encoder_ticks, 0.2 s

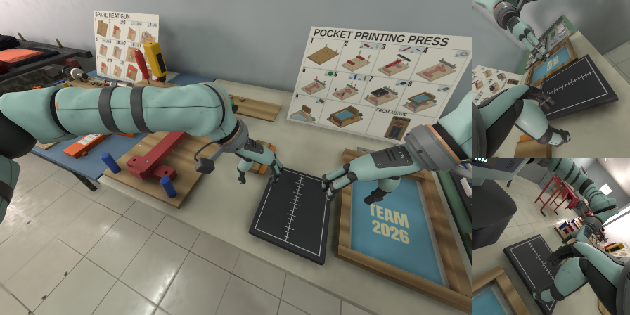R joints 86 94 -54 130 142 -69 -9, 402 -181 965, 0 0 -100, 13 99 0, 53, tips 13 7 105, 20 72 106, 6 72 105. L joints 105 53 -76 110 118 -58 10, 462 -19 922, -2 0 -100, -11 99 0, 53, tips 13 -7 104, 20 -72 105, 5 -72 105. Torso joints 144. Base. Head 4 32. Camera 219 6 1252, 68 6 -73, 7 -100 -2
3022,3114,1432,3525,3659,1266,1947,53,13,7,105,20,72,106,6,72,105,3243,2647,1181,3298,3391,1387,2163,53,13,-7,104,20,-72,105,5,-72,105,144,0,0,2048,2096,2410

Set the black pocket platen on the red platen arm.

2997,3084,1434,3549,3670,1260,1878,53,13,6,105,20,72,106,6,72,105,3259,2605,1157,3247,3333,1406,2234,53,13,-6,105,20,-72,105,5,-72,106,144,0,0,2048,2098,2410
